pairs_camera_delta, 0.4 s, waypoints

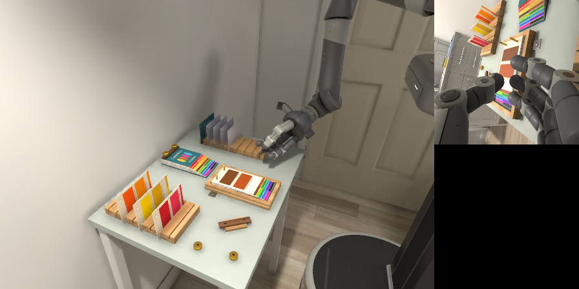R 168 5 936, -79 58 -19, 10 44 89, 7, tips 0 -16 175, 30 14 178, 0 14 178, -30 14 178. Base. Camera 599, -1 -85 -53

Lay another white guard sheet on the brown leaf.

position x=-12 y=-48 z=+43 rotation rx=+18.5 ry=-13.9 rz=-1.4 grip=+1 thumb thumb_x=+0 thumb_y=+0 thumb_z=+0 index index_x=+0 index_y=+0 index_z=+0 middle middle_x=+0 middle_y=+0 middle_z=+0 ring ring_x=+0 ring_y=+0 ring_z=+0 | base forward=+0 left=+0 turn_left=+0.0
